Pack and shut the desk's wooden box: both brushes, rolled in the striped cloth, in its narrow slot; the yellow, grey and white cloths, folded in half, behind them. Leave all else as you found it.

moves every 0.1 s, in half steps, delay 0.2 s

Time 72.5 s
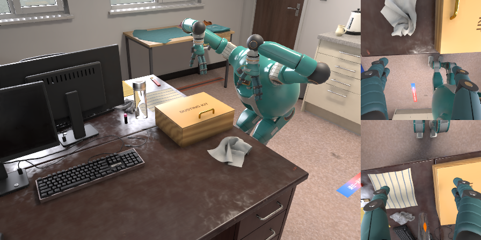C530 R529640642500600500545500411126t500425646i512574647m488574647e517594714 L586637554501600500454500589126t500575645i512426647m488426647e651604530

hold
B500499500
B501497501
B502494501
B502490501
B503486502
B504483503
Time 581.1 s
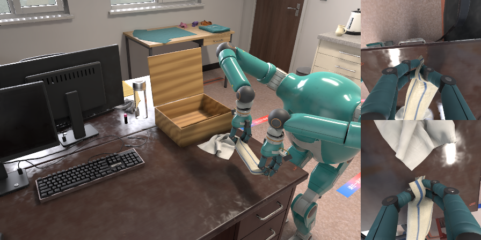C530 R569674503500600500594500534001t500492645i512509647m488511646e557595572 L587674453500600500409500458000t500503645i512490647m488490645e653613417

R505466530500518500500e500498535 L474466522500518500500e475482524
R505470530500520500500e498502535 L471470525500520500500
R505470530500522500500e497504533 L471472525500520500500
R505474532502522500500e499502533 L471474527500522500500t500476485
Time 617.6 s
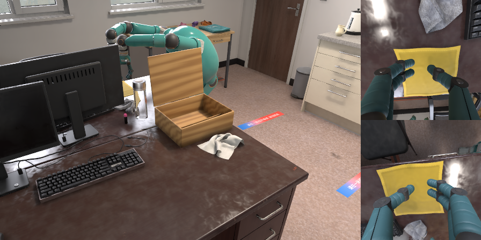C530 R383669720497600498587504550026t500478646i512521647m488521647e400615794 L411669676497600497414496450026t500522646i512479647m488479647e488609674

R471528488502494498500 L478528493502494498500
R482518492 L485518495
R493510495 L493510497
hold
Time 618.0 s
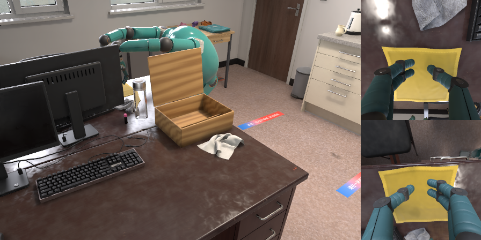C530 R375677717500600500584500555026t500478646i512521647m488521647e405623785 L405677674500600500416500445026t500522646i512479647m488479647e479616679

R500500500
hold
Ri500501500 Lt500501500i500499500
R500502500 L500504500
R500508500500498500500 L500508500502498500500
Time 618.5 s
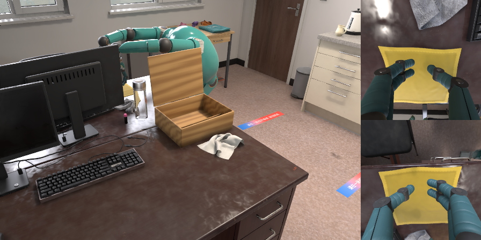C530 R373679716500600500583500555026t500478646i512521647m488521647e406624783 L404679674500600499417500445026t500522646i512479647m488479647e478617679

R500516500 L500516500
R498520500t500499500i500501500m500501500 L500522500t500501500i500499500m500499500
R498524500500498500500 L500526500
R498528500t500498500m500502500 L500528500500498500500t500501500i500499500m500498500
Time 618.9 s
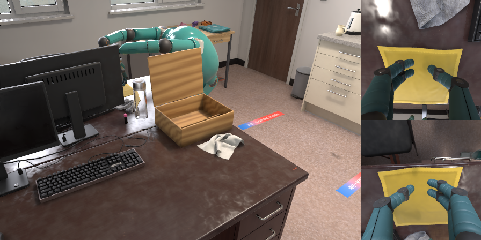C530 R374680716500600500583500556026t500478646i512522647m488521647e406625783 L404680674500600500417500444027t500523646i512478647m488479647e478618679

R498530498500498500500 L500530500
R500528498500498500500i500501500 L500530498498498500500t500501500i500499500
R500530500500498500500 L500530498498498500500
R498528500 L500528500500498500500
